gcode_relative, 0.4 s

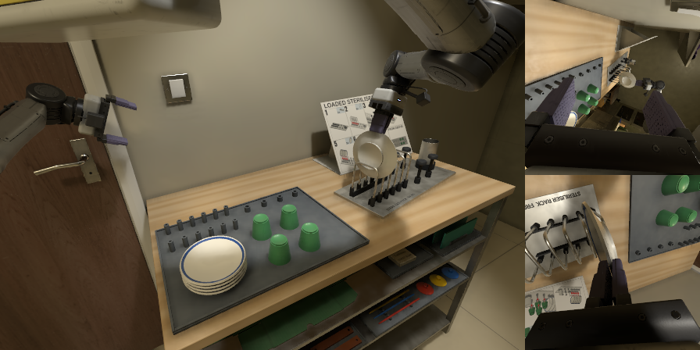R 485 -434 245, -26 26 -93, -69 62 37, 5. L 277 248 310, 65 -61 -45, 24 -39 89, 94. Base. Camera -296 -303 474, 86 25 -45, 25 -97 -6

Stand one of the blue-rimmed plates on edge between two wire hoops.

T1 G91 G1 X-5.2 Y4.7 Z-46.1 A-0.3 B-0.6 C0.0 S0.3
